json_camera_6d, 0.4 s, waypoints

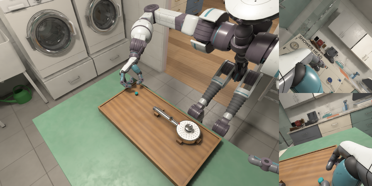R -27 -36 922, 37 93 -4, -89 34 -31, 16, tips 24 32 133, 26 84 135, 9 54 93. L 271 215 367, -94 -3 35, 29 -64 71, 119, tips 21 13 152, 30 -130 154, 6 -130 154. Camera 701, -5 -70 -71
{"right": {"position": [-0.027, -0.036, 0.922], "rotation": [0.275, -0.150, -0.950, -0.889, 0.337, -0.311], "gripper": 0.016, "thumb": [0.024, 0.032, 0.133], "index": [0.026, 0.084, 0.135], "middle": [0.009, 0.054, 0.093]}, "left": {"position": [0.271, 0.215, 0.367], "rotation": [-0.209, -0.765, -0.609, 0.286, -0.643, 0.710], "gripper": 0.119, "thumb": [0.021, 0.013, 0.152], "index": [0.030, -0.130, 0.154], "middle": [0.006, -0.130, 0.154]}}

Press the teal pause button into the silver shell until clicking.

{"right": {"position": [-0.017, 0.002, 0.913], "rotation": [0.282, -0.145, -0.948, -0.888, 0.335, -0.315], "gripper": 0.016, "thumb": [0.024, 0.032, 0.133], "index": [0.026, 0.084, 0.135], "middle": [0.009, 0.054, 0.093]}, "left": {"position": [0.271, 0.215, 0.367], "rotation": [-0.209, -0.766, -0.609, 0.286, -0.643, 0.711], "gripper": 0.119, "thumb": [0.021, 0.013, 0.152], "index": [0.030, -0.130, 0.154], "middle": [0.006, -0.130, 0.154]}}
